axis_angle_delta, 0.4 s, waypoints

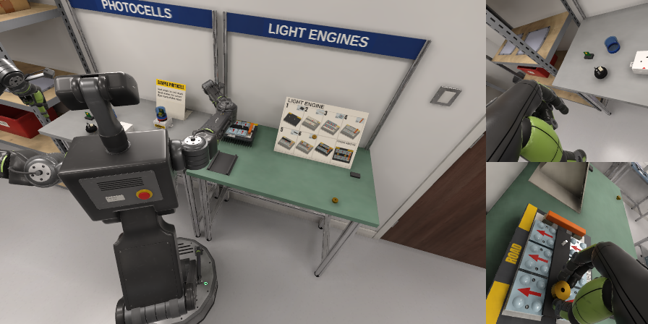R 547 -427 80, 1 -1 -100, -67 -74 0, 22, tips 15 29 125, 24 66 125, 7 64 125, -10 42 56, -22 41 51. L 380 333 333, -1 0 -100, -95 -32 1, 36, tips 15 -12 124, 15 -82 125, 6 -43 74, -10 -40 66, -22 -39 59. Base. Camera -562 -219 870, 68 -20 -70, -23 -97 5

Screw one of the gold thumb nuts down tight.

right position: -0.1 -0.2 -0.1; rotation: 0.75 0.41 0.52 0.3; gripper: 3.0; thumb: 0.0 -0.4 0.0; index: 0.0 0.2 0.0; middle: 0.0 0.5 0.0; ring: -0.1 0.0 0.0; little: 0.1 0.0 0.0
left position: 0.0 -0.1 0.0; rotation: 0.88 0.48 -0.01 0.1; gripper: 3.6; index: 0.0 0.0 0.0; middle: 0.0 0.0 0.0; ring: 0.0 0.0 0.0; little: 0.0 0.0 0.0
base: 0.0 0.0 0.0
